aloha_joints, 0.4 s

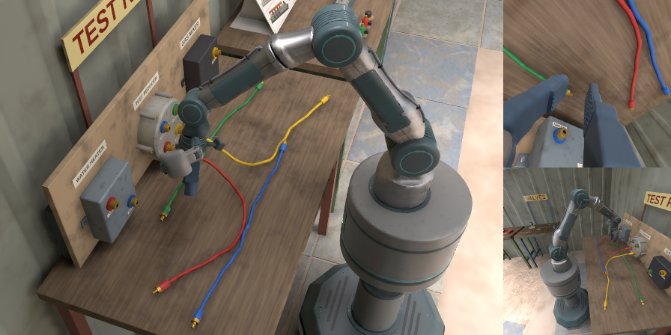R joints -20 29 99 19 47 -21, 556 258 118, 3 26 -96, -49 85 22, 29. Torso joints 130. Base. Camera 58 1132 1259, 24 -64 -73, -94 -34 0
[-0.356, 0.503, 1.728, 0.331, 0.814, -0.369, 0.33, 0.130, 0.000, 0.000, 0.000]

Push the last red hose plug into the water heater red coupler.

[-0.557, 0.658, 1.520, 0.276, 0.911, -0.427, 0.33, 0.130, 0.000, 0.000, 0.000]
